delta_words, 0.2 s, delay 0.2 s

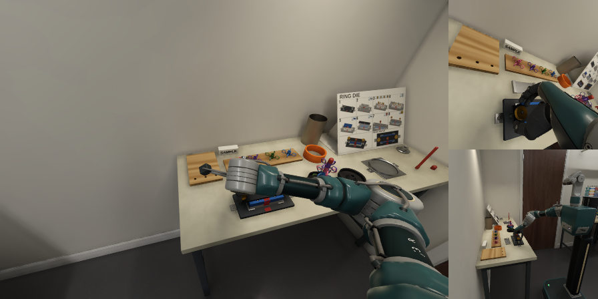R 60 478 362, 1 100 -1, 32 1 95, 39, tips 15 19 124, 24 73 125, 6 73 125, -9 40 62, -21 39 56. Base. Head -11 38. Camera 551, 0 62 79, 100 0 0

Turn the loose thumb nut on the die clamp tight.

R right 2 near 1 ccw 49 close 1t500501500i500501500m500500500r499500502l500500503 B500500500 E501500
